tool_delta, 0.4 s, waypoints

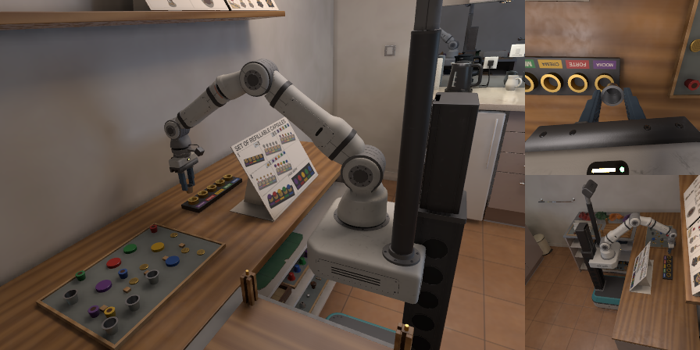R -322 519 1131, 1 100 -1, -42 -1 -91, 35. Base. Camera 625, -3 40 91, 100 8 0

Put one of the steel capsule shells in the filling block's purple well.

R490486508500500500494 B500500500
